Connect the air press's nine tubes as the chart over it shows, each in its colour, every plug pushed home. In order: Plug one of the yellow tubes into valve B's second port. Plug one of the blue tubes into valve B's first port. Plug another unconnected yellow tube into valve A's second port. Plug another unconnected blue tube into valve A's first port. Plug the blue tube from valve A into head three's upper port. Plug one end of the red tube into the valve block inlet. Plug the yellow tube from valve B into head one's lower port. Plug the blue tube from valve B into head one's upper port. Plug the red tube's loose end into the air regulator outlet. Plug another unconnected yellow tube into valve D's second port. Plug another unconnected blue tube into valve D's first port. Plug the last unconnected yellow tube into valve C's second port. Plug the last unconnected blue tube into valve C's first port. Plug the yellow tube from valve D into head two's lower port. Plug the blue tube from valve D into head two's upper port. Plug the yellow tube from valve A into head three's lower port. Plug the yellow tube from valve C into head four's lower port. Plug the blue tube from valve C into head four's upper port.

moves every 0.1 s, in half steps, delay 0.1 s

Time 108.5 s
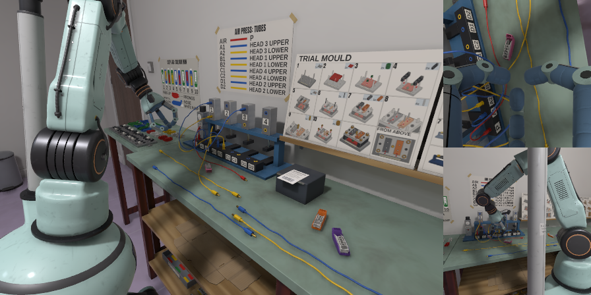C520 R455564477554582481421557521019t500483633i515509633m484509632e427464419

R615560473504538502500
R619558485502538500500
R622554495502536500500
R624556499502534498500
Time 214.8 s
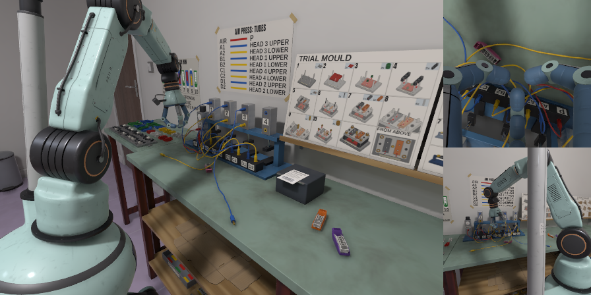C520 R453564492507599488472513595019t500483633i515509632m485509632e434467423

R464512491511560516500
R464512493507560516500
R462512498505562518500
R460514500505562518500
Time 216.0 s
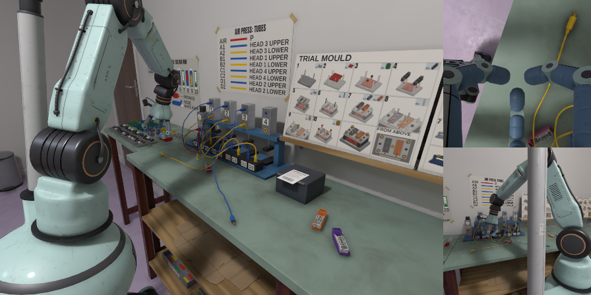C520 R429575500469594514587523543019t500483633i515509632m484509632e435467422

R490524538495558520500
R496526542493560520500
R508530540493560522500
R520532539493560522500
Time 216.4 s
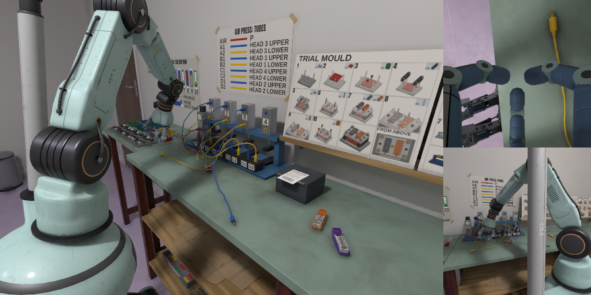C520 R428580509462589525592539499019t500483633i515509632m484509632e438471428

R526536539493558522500
R522542539491558524500
R514552537491558524500
R506564538491556524500
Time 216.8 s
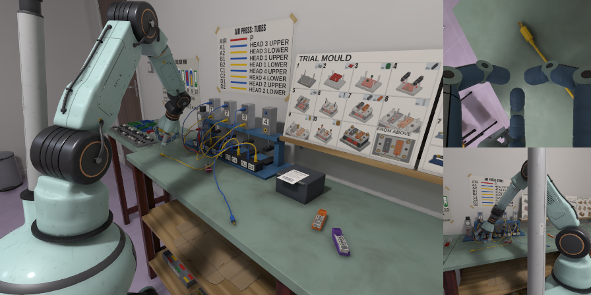C520 R433590518460584536574553458019t500483633i515509632m484509632e442478435

R497564530493544518500
R491556522496524510500
R490536512500512504500
R496514504
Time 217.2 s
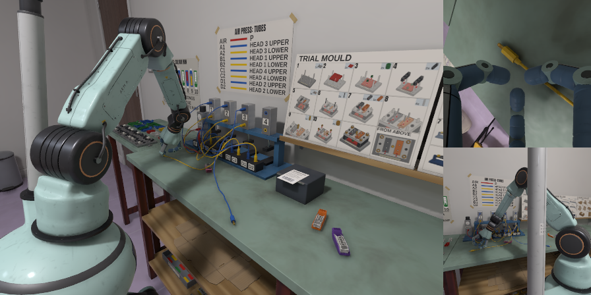C520 R432601523460582541556557441019t500483633i515509632m484509632e443485443

R498502500500500500500
hold
hold
R491508514502496500500
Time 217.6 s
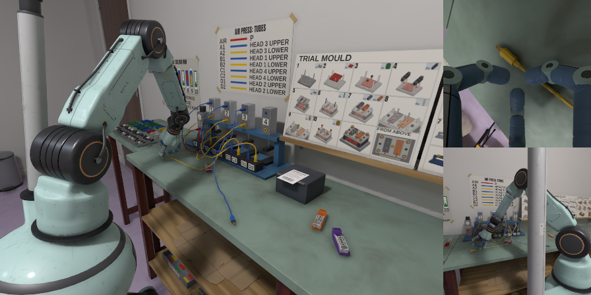C520 R431602523460582541556557440019t500483633i515509632m484509632e443485443

R481516527502494500500
R481520527
R489520518
R494516508
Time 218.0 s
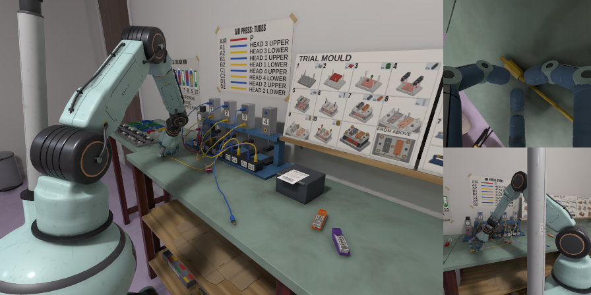C520 R428605529459582541558558442019t500483633i515509632m484509632e442490447

R498510502
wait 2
Ri500500501
Rt500505500i496498501m504498501
hold
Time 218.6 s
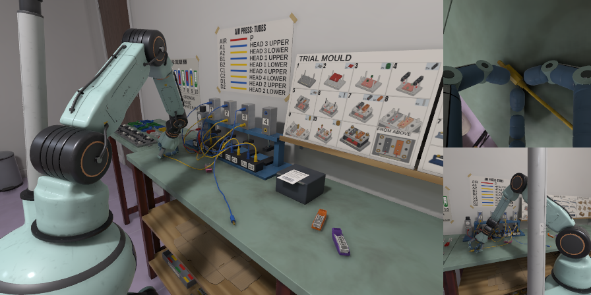C520 R428607529459582541558558442017t500484633i514508633m485509633e442491448

Rt500505500i495497500m504497500
Rt500505500i495497500m505497500
Rt500499500i495497500m505497500
R500502500t500501499i497498498m503498498
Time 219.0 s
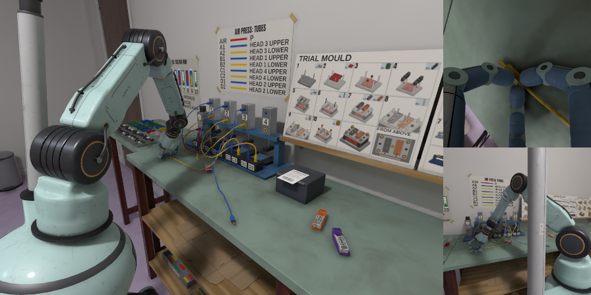C520 R428606529459582541558558442008t500489633i510506634m489507634e442490448

Rt500505497i493497495m506496495
hold
R500498500
R500494500t500503499i493496495m507496495
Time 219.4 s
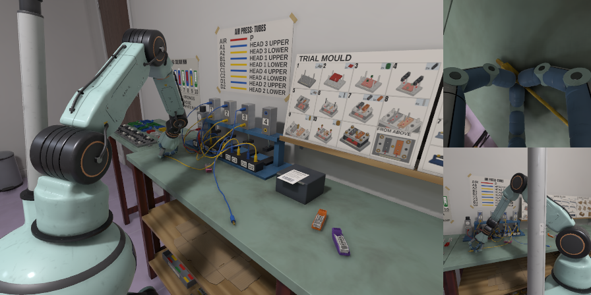C520 R428607529459582541558558442005t500490631i509505634m490506633e442491448

R500482500i492496494m508496494
R500464500t500502499i492496493m509496493
R500464500t500504498i492496494m509497494
Ri491496493m509496494
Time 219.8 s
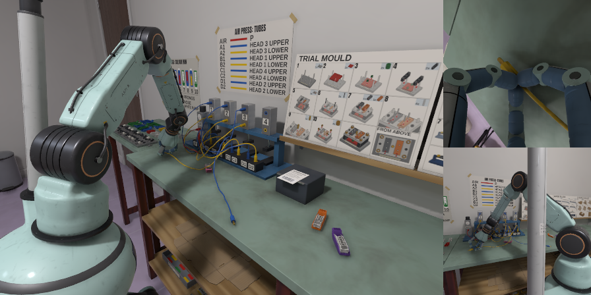C520 R428601529459582541558558442002t500492630i508503633m490504632e442487445

Rt500504498i490496493m510496493
R500500500t500505498i489495492
Rt500505497m511495491
R500486498t500506497i488494491m512495491
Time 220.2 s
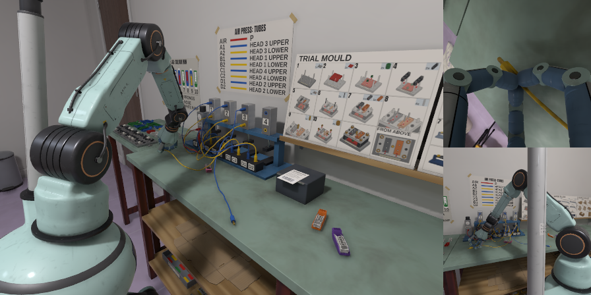C520 R428600529459582541558558442001t500493630i508504633m491504633e441487445

R502460498500502502500t500506496i487494490m513494490
R506430494498506504500i486493489m514494490
R511404484494514508500
R521390471493524514500
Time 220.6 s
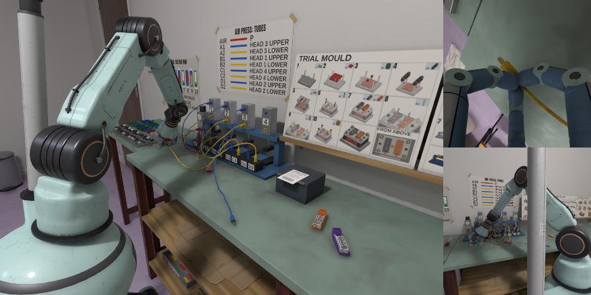C520 R429589528459581542554558440001t500494630i508504633m491504633e440479437

R530386457493530518500
R540388444493534522500
R545394432493538524500
R551402424493542526500
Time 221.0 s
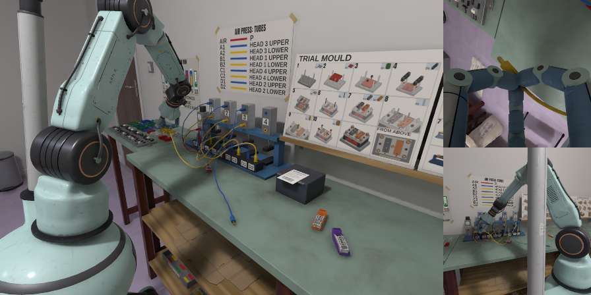C520 R436564517458577548529562427001t500494630i509504633m491504633e439466417

R557408418495546530500
R565422415497548530500
R577432413497550532500
R587450416499548532500
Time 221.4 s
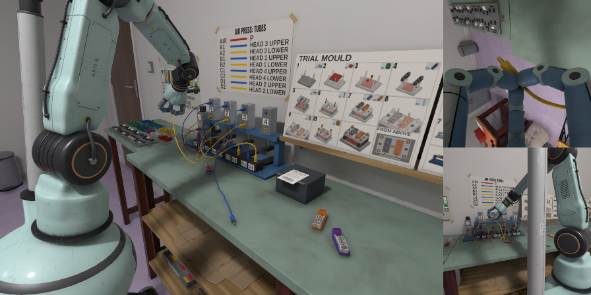C520 R449545499461569561488562422001t500494630i508504633m491504633e433458396

R601470422503550532500
R611494429505552530500
R618518441507550530500
R618540455509550528500
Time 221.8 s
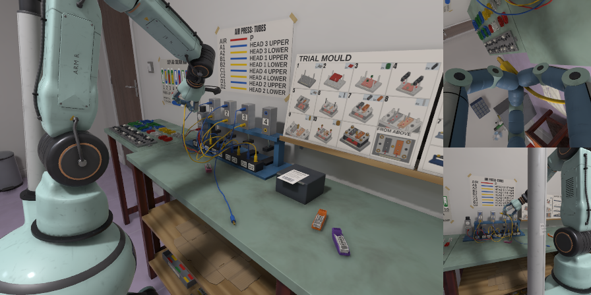C520 R471540483472559576447556437001t500494630i508504633m491504633e432457392

R621556467511550526500
R617564475511546524500
R615568481513544521500
R616568491513542517500
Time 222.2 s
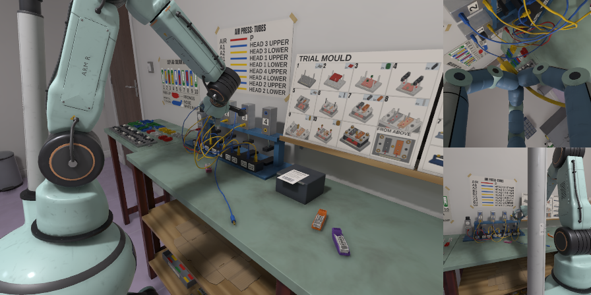C520 R497551477490548587419547465001t500494630i508504633m491504633e449463399

R620568499513538515500
R612560509513534514500
R597548520510528510500
R579538527508520506500
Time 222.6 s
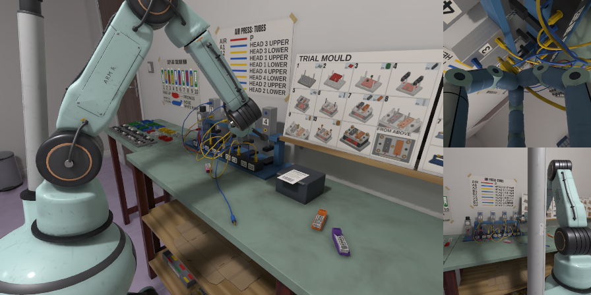C520 R522564478508539592408538491001t500494630i508504633m491504633e467474405

R561528528506514502500
R539518520502510502500
R516508511
R504502504
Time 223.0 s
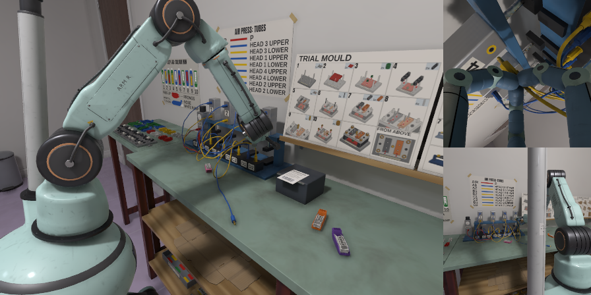C520 R533568483514536592407536501001t500494630i508504633m491504633e472479408

hold
hold
hold
R502500500
R504500504
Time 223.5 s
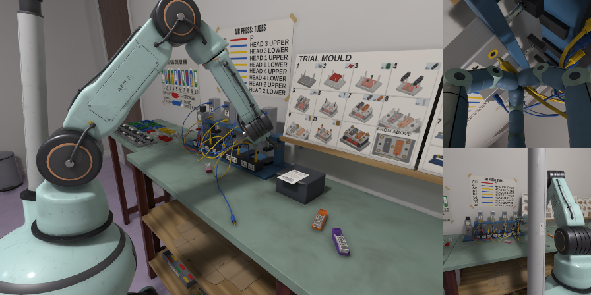C520 R534568483515536592407536501001t500494630i508504633m491504633e472479408

R506498506
R506498506
R506498506
R508500508
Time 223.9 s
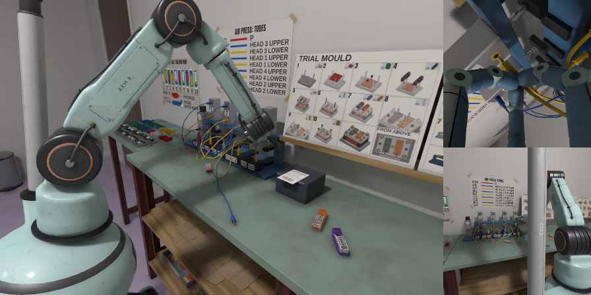C520 R535568485515536592407536501001t500494630i508504633m491504633e473480408

R508500508
R508500506
R508500506
R510500506
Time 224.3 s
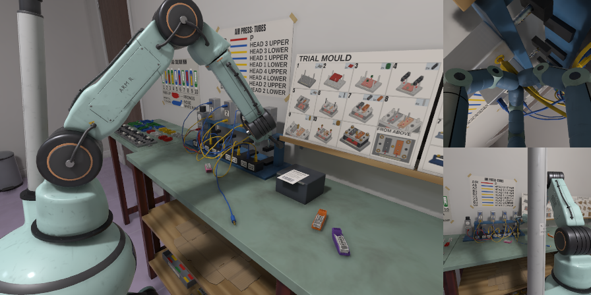C520 R536568486515536592407536501001t500494630i508504633m491504633e474481409

R510500508t500507496m514493489
R510502510
R512500510
R514500509
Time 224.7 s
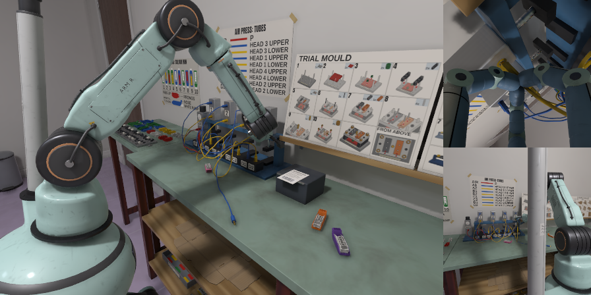C520 R537568487515536592407536501001t500495630i508505633m491505633e474482409

R514500511i485491488
R517502513
R512502512
hold
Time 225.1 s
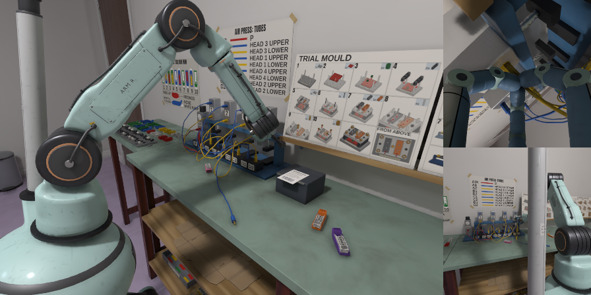C520 R538568487515536592407536501001t500496630i508506633m491506633e475482409

hold
R504502504t500503497i487492490m513492490
R500502498t500497500i495496494m505496494
R498502498t500490502i504501498m497501498
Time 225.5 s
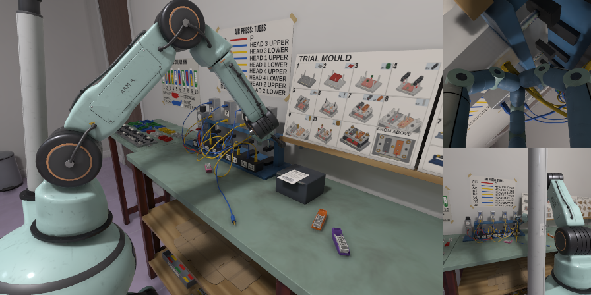C520 R538568487515536592407536501002t500494630i508505632m490505632e475482409

R498500496t500488503i507504500m494504500
R496500494t500489503i507505501m494505501
R494498490m496503501
R493490474t500499500i502501500
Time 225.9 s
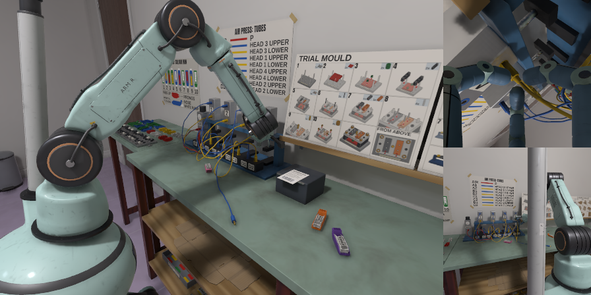C520 R537568486515536592407536501019t500482633i515509633m485509633e474481409

R492480454500496498500
R489472438491482486500
R487468432483468475500
R483472435481456469500
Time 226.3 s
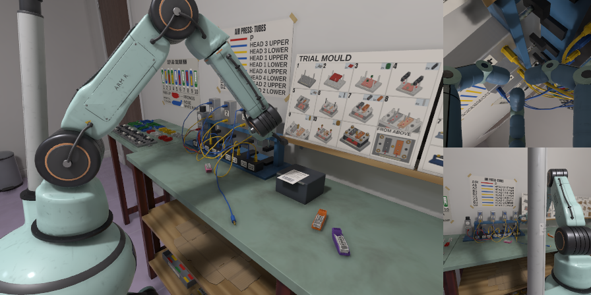C520 R535562474508541591411545487020t500482632i516509632m485509633e471476402

R484478443481450465500
R484488451481448465500
R482498455481448465500
R482504459485446467500
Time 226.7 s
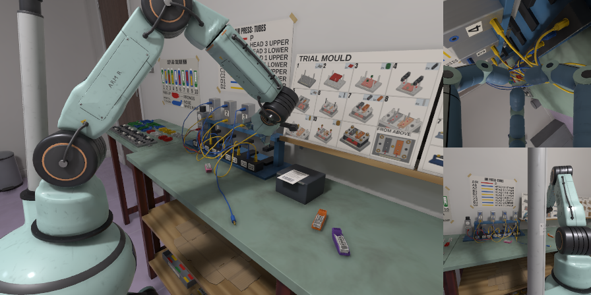C520 R530560461485556582442562447020t500482632i516509632m485509633e470474398

R484508461487444467500
R485512465487444469500
R485512469489444470500
R485512471491442472500
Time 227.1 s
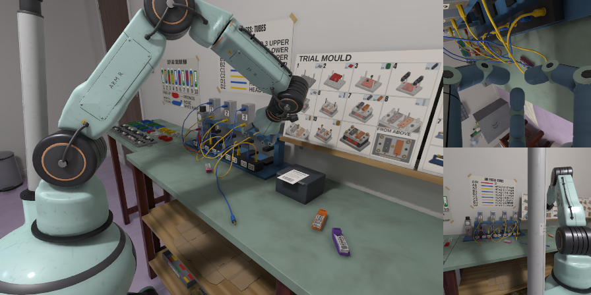C520 R526562454470567568480566427020t500482632i516509632m485509633e472476398

R487514471493442474500
R487516471493440474500
R485516473495440476500
R485516475497438478500
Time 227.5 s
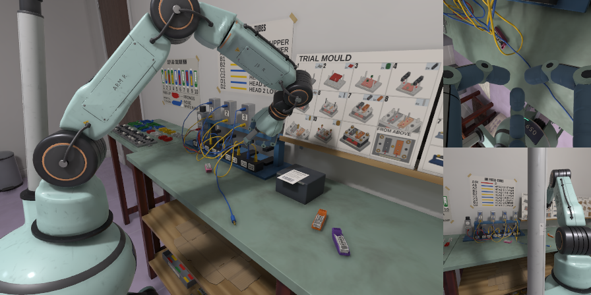C520 R522566446457578546532561427020t500482632i516509632m485509633e474478400

R487516475497440480500
R487514475497440482500
R485514477497440484500
R485516477497438484500
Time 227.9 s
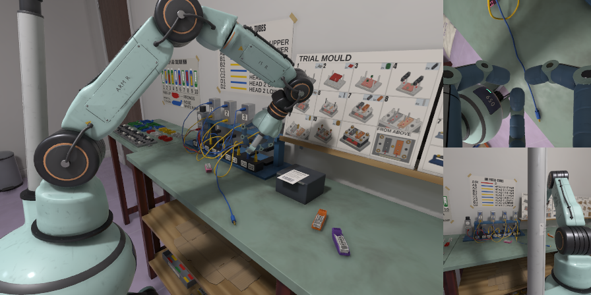C520 R519570440452584526566554447020t500482632i516509632m485509633e475480403

R485518477499438486500
R485518477500436488500
R485518477500438490500
R485518477498436492500
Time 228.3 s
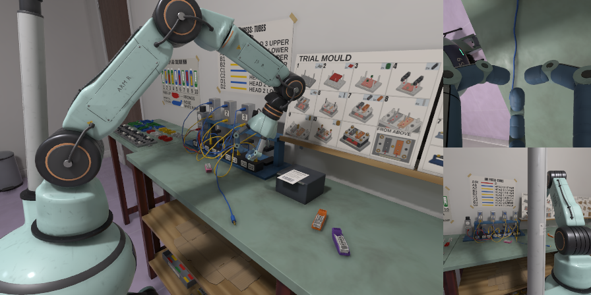C520 R516574434454589503587546485020t500482632i516509632m485509633e473479406

R483518477498436494500
R485518477498436496500
R485520475498436498500
R485522475498436500500
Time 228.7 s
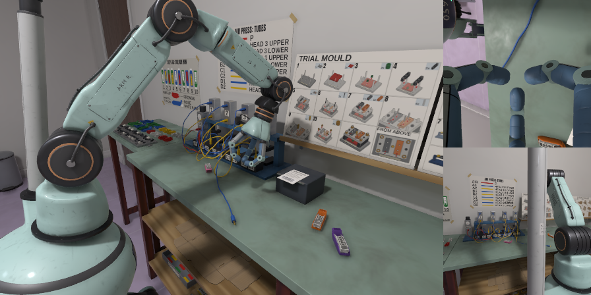C520 R513578428461590480586543528020t500482632i516509632m485509633e470478410

R485522475496438500500
R483522475496436502500
R483524473496436504500
R485526471494436504500
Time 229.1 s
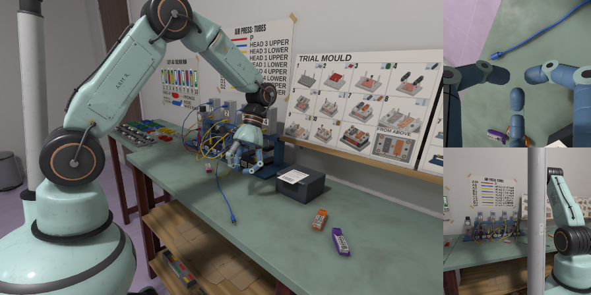C520 R510583421474589462562546563020t500482632i516509632m485509633e466476412

R485530471492436504500
R483532471492438506500
R483534469492438508500
R485542465490436508500
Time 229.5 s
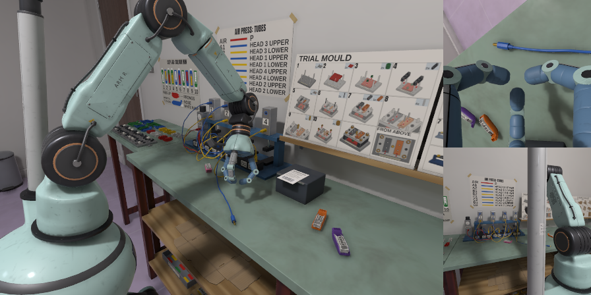C520 R506592413494585447518553583020t500482632i516509632m485509633e463475414

R487548465488440508500
R491550468490456506500
R495544474494474504500
R497526484498488502500
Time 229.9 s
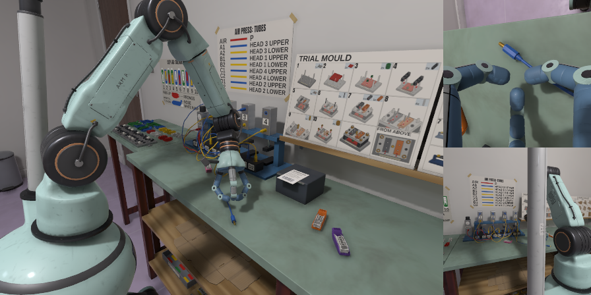C520 R505601406506581442491558581020t500482632i516509632m485509633e464477416

hold
hold
hold
R499510482500498500500
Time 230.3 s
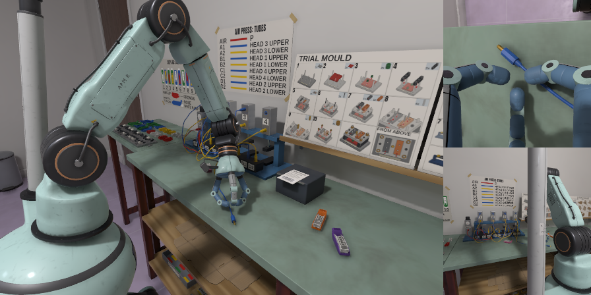C520 R505602406507582442491558581020t500482632i516509632m485509633e464477417

R499520466
R499522468502498500500
R499520478
R500516490
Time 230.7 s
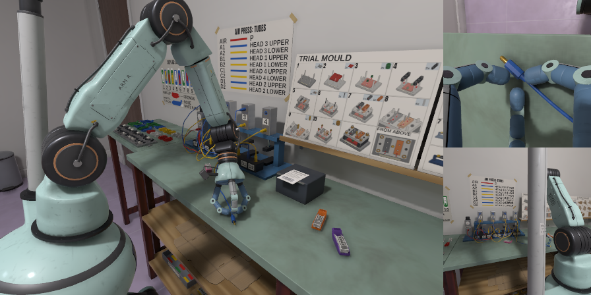C520 R505606400507582443489557581020t500482632i516509632m485509633e467478415

R500510498
R500506500
Rt500505500i496499500m504498500
Ri496499501
Rt500505500m504499500
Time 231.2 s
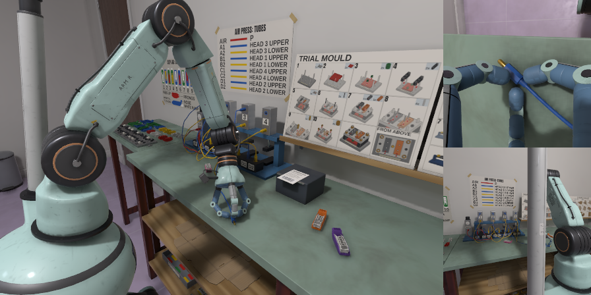C520 R505607400507582443489557581015t500485632i515507632m486507632e467479416

Rt500499500i496499500m504498500
Ri499501500m504498500
Rm504498500
Rt500501500i497500499m502500499
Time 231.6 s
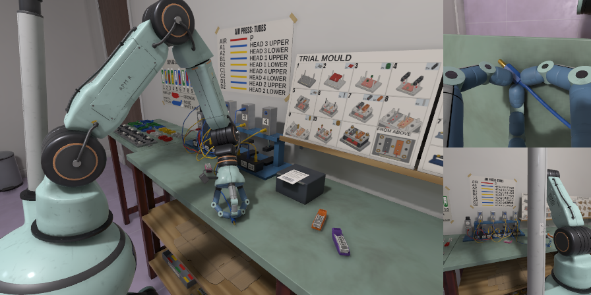C520 R505607400507582443489557581011t500485632i513506633m490505633e467479416

Rt500504498i494499497m503499497
hold
R500498500i494498497m504498497
R500490500
